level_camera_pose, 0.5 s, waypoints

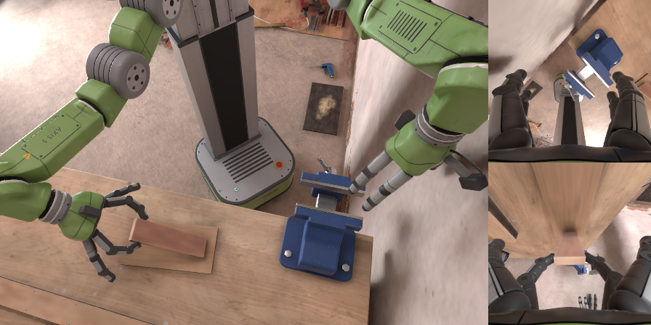R -282 630 173, 59 81 -6, 11 0 99, 126, tips 18 -98 131, 18 103 128, -18 30 146, -18 -30 146. L 234 500 227, 0 100 0, -87 0 -50, 126, tips 18 74 147, 18 -74 147, -18 -74 147, -18 74 147. Camera 760, -6 88 47, 100 7 0
R429658293559581494511500599126t500500500i500500500m500500500r500500500 L558625307500600500413500450126t500500500i500500500m500500500r500500500

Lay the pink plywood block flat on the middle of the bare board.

R419676294551586494511500599126m500486496r500514496
